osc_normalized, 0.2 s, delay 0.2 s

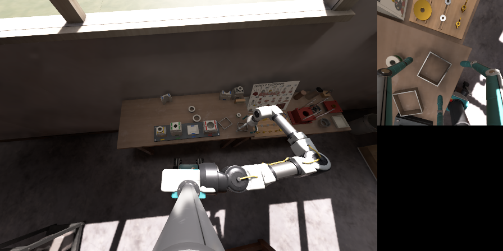R 418 -476 39, 0 0 -100, -99 10 0, 136, tips 0 -88 199, 59 34 199, -59 34 199. Base. Camera 43 -12 1062, 36 1 -93, 1 -100 -1

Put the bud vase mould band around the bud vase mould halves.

[-0.001, 0.003, -0.080, -0.012, 0.015, 0.000, -0.56, 0.000, 0.000, 0.000, 0.000, 0.000, 0.000, 0.000, 0.000, 0.000, 0.000, 0.000, 0.000]
